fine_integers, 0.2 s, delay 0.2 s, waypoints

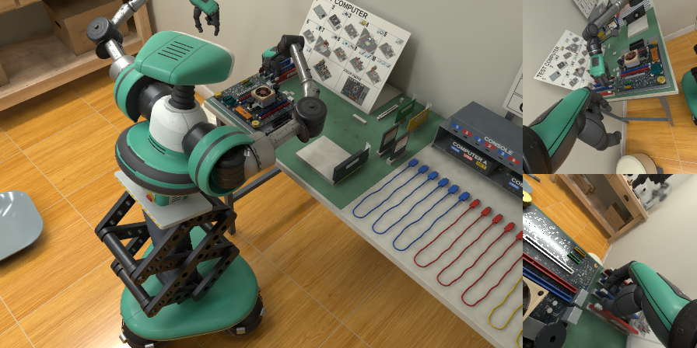R 586 151 893, 17 4 -98, -1 100 4, 16, tips 15 31 125, 23 62 126, 6 62 125, -10 40 66, -21 39 60. L 457 366 1024, 0 0 -100, -49 87 0, 28, tips 15 -17 124, 15 -77 126, 7 -43 74, -10 -40 66, -21 -39 59. Base. Camera -412 -952 1964, 43 51 -74, 76 -65 -1
58559,15144,89294,-66,29718,596,1570,1521,3138,12450,2341,6227,12566,599,6188,12508,-980,4040,6614,-2117,3935,5998,45661,36622,102412,7960,-30345,20,2831,1490,-1680,12399,1537,-7676,12561,665,-4346,7423,-997,-4034,6582,-2107,-3885,5944,0,0,0

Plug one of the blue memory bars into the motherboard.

58602,15178,89022,73,29700,721,638,1521,3738,12450,2341,5627,12566,596,5774,12501,-987,3989,6649,-2095,3944,6006,45719,36648,102355,7866,-30374,-12,2832,1499,-1629,12396,1543,-7731,12558,667,-4346,7432,-1002,-4019,6553,-2164,-3893,5900,-20,43,4
